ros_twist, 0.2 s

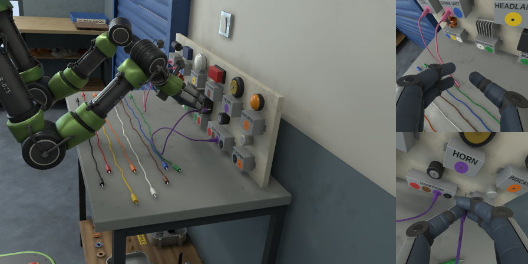R 654 -148 181, 82 -7 -57, 21 -89 40, 0, tips 0 -4 142, 12 1 144, -12 13 148. L 608 166 189, 49 63 -60, 50 -77 -40, 19, tips 0 19 145, 12 -17 147, -12 -18 147. Base. Camera 229 -1190 580, 35 85 -39, 93 -34 9

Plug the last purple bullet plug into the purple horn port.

right_twist: {linear: {x: 0.096, y: 0.041, z: -0.001}, angular: {x: 0.00, y: 0.00, z: 0.00}}
right_gripper: {position: 0.000}
right_thumb: {thumb_x: 0.000, thumb_y: 0.000, thumb_z: 0.000}
right_index: {index_x: 0.000, index_y: 0.000, index_z: 0.000}
right_middle: {middle_x: 0.000, middle_y: 0.000, middle_z: 0.000}
left_twist: {linear: {x: -0.011, y: 0.250, z: -0.013}, angular: {x: 0.03, y: -0.02, z: 1.04}}
left_gripper: {position: 0.019}
left_thumb: {thumb_x: 0.000, thumb_y: 0.000, thumb_z: 0.000}
left_index: {index_x: 0.000, index_y: 0.000, index_z: 0.000}
left_middle: {middle_x: 0.000, middle_y: 0.000, middle_z: 0.000}
cmd_vel: {linear: {x: 0.000, y: 0.000}, angular: {z: 0.00}}
